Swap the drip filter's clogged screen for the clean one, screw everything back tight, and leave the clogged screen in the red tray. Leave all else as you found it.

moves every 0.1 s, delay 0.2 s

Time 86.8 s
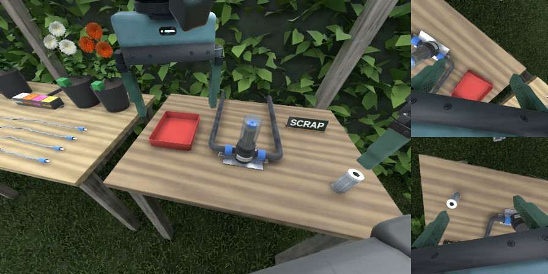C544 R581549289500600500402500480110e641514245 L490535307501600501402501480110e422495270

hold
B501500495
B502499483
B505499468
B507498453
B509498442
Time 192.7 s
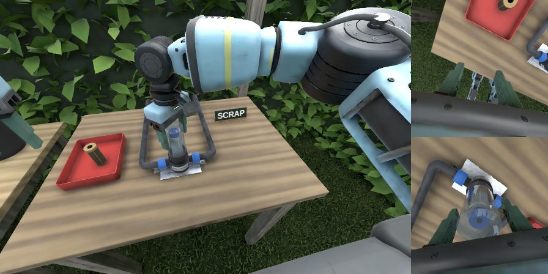C544 R479577330500600500457500410072e552516308 L412552299500600500589500545052e368522240

R499500500500445500500
R500500500500445500500
R500500500500445500500e500506502
R500500500500445500500
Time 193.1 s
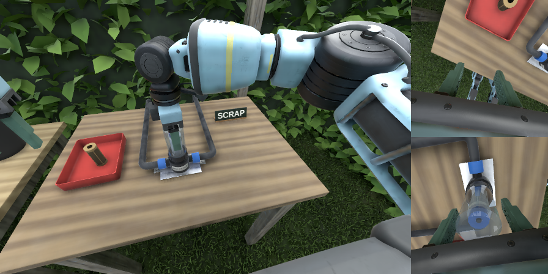C544 R479577330500600500538500408072e553519309 L412552299500600500589500545052e368522240

R499500500500445499500
R500500500500445499500e499505501
R500500500500445500500
R500500500500445500500e502505501
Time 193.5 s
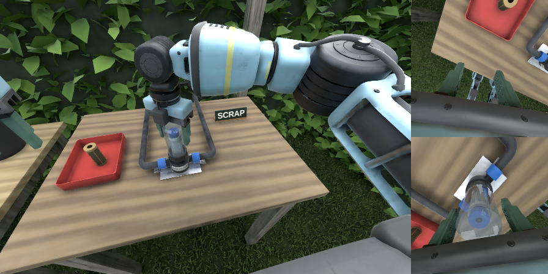C544 R479577330500600500597499476072e552523310 L412552299500600500589500545052e368522240

R500501500500445500500
R499500500500445500500e500505501
R500500500500445500500
R500500500500449500500e500503501
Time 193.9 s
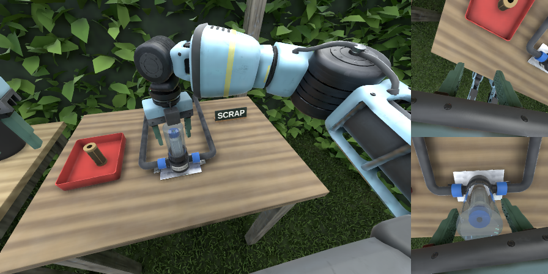C544 R479577330500600500588500547072e553525310 L412552298500600500589500545052e368522240

R500500500499468500500
hold
hold
R500500500500500500460
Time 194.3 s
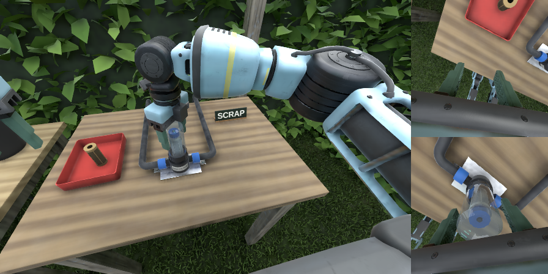C544 R479577331500600500546500589072e553527311 L412552299500600500589500545052e368522240

R500500500501500500460
R500500500501500500460
R500500499500500500490
R500500499500504500490
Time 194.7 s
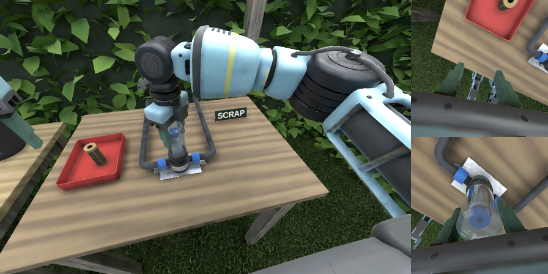C544 R479577331500600500546500589057e553527310 L412553299500600500589500545052e368522240

R500500499500523500490
R500500499500544500500e499495499 Le500500500
R500500499500554500500
R500500499500555500500
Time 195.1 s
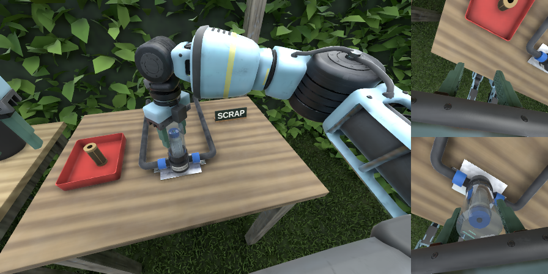C544 R479577330500600500566500575057e553527310 L412553299500600500589500545052e368522240

R500500499500555500500e500492498
R500500499500555500500
R500500499500555500500
R500500499500555500500e499495499
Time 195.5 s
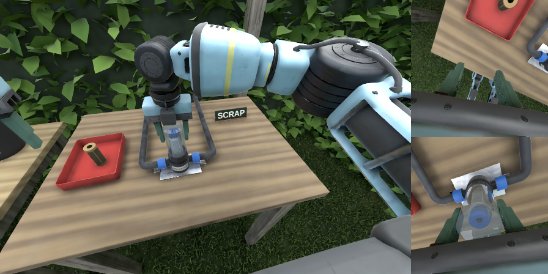C544 R479576330500600500600500502057e553524310 L412552298500600500589500545052e368522239

R500500499500555500500
R500500499500555500500e499492498
R500501499500555500500
R500501499500555500500e499493498
